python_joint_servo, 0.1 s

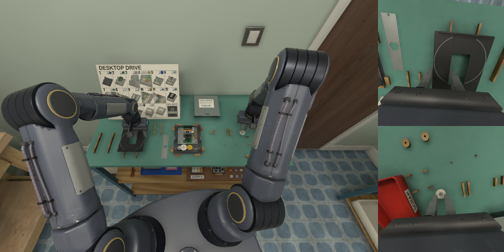R joints 7 37 -33 100 4 37 -10, 417 -423 40, 0 0 -100, 42 91 0, 16. L joints -14 52 -6 89 -23 43 12, 525 114 38, 3 -1 -100, 25 97 0, 41. Torso joints 538. Base. Head -15 54. Camera 44 -19 722, 56 -15 -82, -26 -97 0
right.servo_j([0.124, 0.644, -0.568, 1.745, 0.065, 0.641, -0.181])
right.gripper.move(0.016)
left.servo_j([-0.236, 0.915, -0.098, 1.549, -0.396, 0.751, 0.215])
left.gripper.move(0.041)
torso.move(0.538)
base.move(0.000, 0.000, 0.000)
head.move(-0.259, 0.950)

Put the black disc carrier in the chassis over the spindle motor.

left.servo_j([-0.323, 0.927, -0.098, 1.549, -0.384, 0.770, 0.293])
left.gripper.move(0.031)
